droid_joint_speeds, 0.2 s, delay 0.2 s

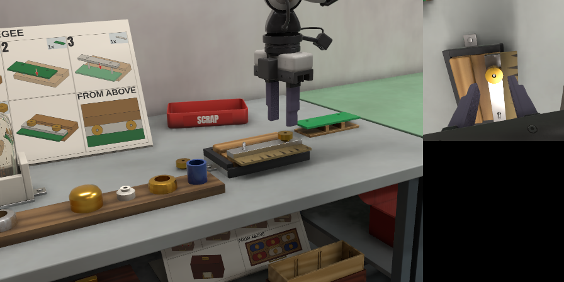R joints 30 100 -96 106 -83 81 145, 694 185 889, 0 0 -100, -94 -34 -1, 42. Torso joints 625. Base. Camera -120 494 1128, 93 -20 -31, -22 -97 -5

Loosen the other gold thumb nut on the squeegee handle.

[-0.02, -0.02, -0.02, -0.02, 0.01, 0.00, 0.06, 0.62, 0.000, 0.000, 0.000, 0.00]
